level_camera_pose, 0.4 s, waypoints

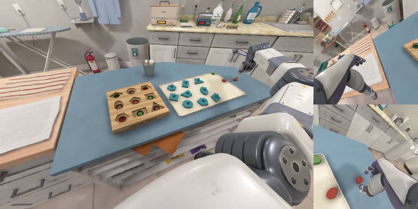R 585 405 667, 0 100 -1, 63 1 78, 22, tips 15 21 124, 15 73 125, 6 43 74, -10 41 65, -21 39 59. L -438 140 203, 0 100 0, 54 0 -84, 96, tips 15 12 123, 21 -106 124, 4 -106 125, -13 -107 122, -28 -104 102. Base. Camera 1393, 0 73 68, 100 0 0
R646601417500600499563501578022t500500500i500500500m500500500r500500500l500500500 L391535301500600500554500416096t500500500i500500500m500500500r500500500l500500500 B500500500

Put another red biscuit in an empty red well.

R646602417500600500563500578023 L390535301
